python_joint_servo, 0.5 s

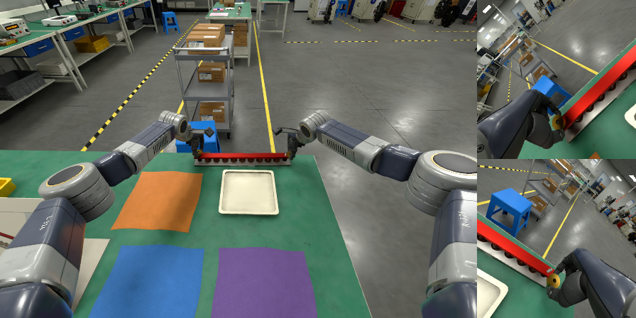R joints 24 84 -99 47 72 -47 34, 724 -204 72, 0 0 -100, 100 -2 0, 13, tips 15 28 125, 15 67 126, 7 45 62, -10 43 56, -22 42 51. L joints 14 77 -81 32 70 -47 10, 750 161 56, 0 0 -100, -99 17 0, 13, tips 11 -27 125, 20 -65 125, 7 -45 69, -10 -42 62, -22 -41 56. Torso joints 523. Base. Head 0 43. Camera 118 0 610, 73 0 -68, 0 -100 0
right.servo_j([0.427, 1.475, -1.734, 0.828, 1.264, -0.815, 0.596])
right.gripper.move(0.013)
right.move_thumb(0.015, 0.028, 0.125)
right.move_index(0.015, 0.067, 0.126)
right.move_middle(0.007, 0.045, 0.062)
right.move_ring(-0.010, 0.043, 0.056)
right.move_little(-0.022, 0.042, 0.051)
left.servo_j([0.251, 1.348, -1.416, 0.553, 1.217, -0.823, 0.172])
left.gripper.move(0.013)
left.move_thumb(0.011, -0.027, 0.125)
left.move_index(0.020, -0.065, 0.125)
left.move_middle(0.007, -0.045, 0.069)
left.move_ring(-0.010, -0.042, 0.062)
left.move_little(-0.022, -0.041, 0.056)
torso.move(0.523)
base.move(0.000, 0.000, 0.000)
head.move(0.000, 0.749)

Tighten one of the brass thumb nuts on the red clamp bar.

right.servo_j([0.428, 1.475, -1.734, 0.830, 1.263, -0.816, 0.597])
right.gripper.move(0.000)
right.move_thumb(0.016, 0.037, 0.123)
right.move_index(0.016, 0.057, 0.124)
right.move_middle(0.007, 0.045, 0.063)
right.move_ring(-0.010, 0.043, 0.055)
right.move_little(-0.021, 0.042, 0.051)
left.servo_j([0.252, 1.347, -1.416, 0.553, 1.218, -0.823, 0.171])
left.gripper.move(0.020)
left.move_thumb(0.017, -0.023, 0.125)
left.move_index(0.014, -0.070, 0.125)
left.move_middle(0.007, -0.045, 0.068)
left.move_little(-0.021, -0.041, 0.055)
head.move(0.002, 0.750)
